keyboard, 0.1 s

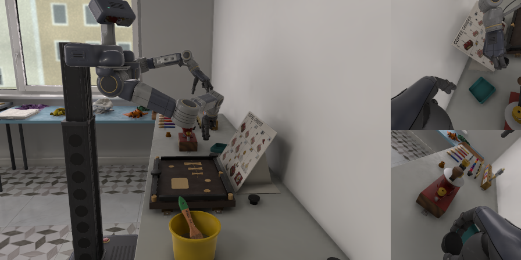R 64 426 1481, -1 100 0, -14 -1 99, 36, tips 16 20 124, 24 71 125, 6 71 125, -10 43 56, -22 42 51. L 40 247 1729, 0 100 0, -82 0 57, 96, tips 15 12 123, 24 -106 124, 6 -107 125, -10 -41 66, -22 -39 60. Base. Camera 555, 1 26 96, 100 -2 0

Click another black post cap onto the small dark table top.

R> a4 s3 q1 x15
